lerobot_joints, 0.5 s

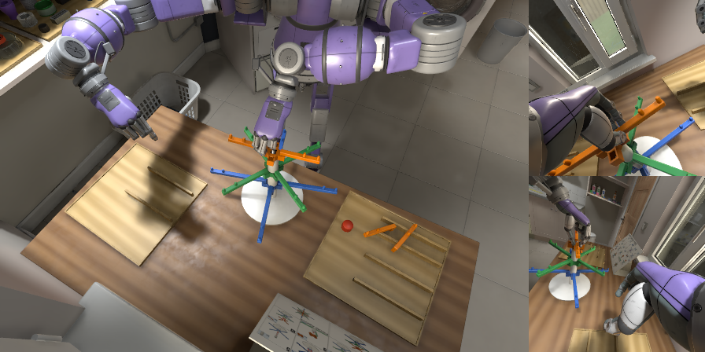R joints 94 74 -61 75 122 -81 -42, 479 -384 317, -11 24 -97, 68 73 10, 29, tips 15 16 125, 15 77 125, 6 43 74, -10 40 66. L joints 125 15 -102 111 60 -72 95, 466 -90 284, 4 -9 -100, -98 19 -5, 7, tips 17 -35 124, 25 -57 125, 7 -56 125, -10 -43 56. Torso joints 479. Base. Camera 930 -16 918, -51 -8 -86, -14 99 -1
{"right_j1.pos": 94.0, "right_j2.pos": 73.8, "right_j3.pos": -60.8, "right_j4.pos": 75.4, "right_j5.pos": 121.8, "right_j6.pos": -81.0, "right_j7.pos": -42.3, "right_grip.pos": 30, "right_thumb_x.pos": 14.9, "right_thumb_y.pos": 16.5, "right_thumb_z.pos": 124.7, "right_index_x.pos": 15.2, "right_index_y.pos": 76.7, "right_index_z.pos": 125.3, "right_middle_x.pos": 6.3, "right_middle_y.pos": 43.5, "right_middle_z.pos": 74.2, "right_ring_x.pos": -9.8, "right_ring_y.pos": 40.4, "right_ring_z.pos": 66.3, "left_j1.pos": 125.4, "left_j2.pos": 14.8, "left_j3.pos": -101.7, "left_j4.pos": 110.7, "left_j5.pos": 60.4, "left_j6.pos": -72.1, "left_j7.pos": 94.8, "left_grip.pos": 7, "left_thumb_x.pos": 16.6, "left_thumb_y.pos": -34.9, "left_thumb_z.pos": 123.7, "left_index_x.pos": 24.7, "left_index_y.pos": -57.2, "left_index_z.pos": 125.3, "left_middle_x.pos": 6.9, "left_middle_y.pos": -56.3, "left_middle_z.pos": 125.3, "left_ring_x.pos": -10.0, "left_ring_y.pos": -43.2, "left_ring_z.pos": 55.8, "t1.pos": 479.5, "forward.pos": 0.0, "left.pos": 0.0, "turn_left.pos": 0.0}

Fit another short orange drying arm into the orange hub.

{"right_j1.pos": 94.0, "right_j2.pos": 73.8, "right_j3.pos": -60.8, "right_j4.pos": 75.4, "right_j5.pos": 121.8, "right_j6.pos": -80.9, "right_j7.pos": -42.2, "right_grip.pos": 30, "right_thumb_x.pos": 15.1, "right_thumb_y.pos": 16.3, "right_thumb_z.pos": 124.7, "right_index_x.pos": 14.9, "right_index_y.pos": 77.5, "right_index_z.pos": 125.5, "right_middle_x.pos": 6.2, "right_middle_y.pos": 44.3, "right_middle_z.pos": 74.3, "right_ring_x.pos": -9.8, "right_ring_y.pos": 40.4, "right_ring_z.pos": 66.7, "left_j1.pos": 125.5, "left_j2.pos": 11.9, "left_j3.pos": -102.7, "left_j4.pos": 108.9, "left_j5.pos": 60.6, "left_j6.pos": -75.0, "left_j7.pos": 95.4, "left_grip.pos": 0, "left_thumb_x.pos": 18.2, "left_thumb_y.pos": -60.1, "left_thumb_z.pos": 112.9, "left_index_x.pos": 21.4, "left_index_y.pos": -43.4, "left_index_z.pos": 119.6, "left_middle_x.pos": 5.5, "left_middle_y.pos": -43.5, "left_middle_z.pos": 119.0, "left_ring_x.pos": -10.0, "left_ring_y.pos": -43.3, "left_ring_z.pos": 55.8, "t1.pos": 479.6, "forward.pos": 0.0, "left.pos": -0.1, "turn_left.pos": 0.0}
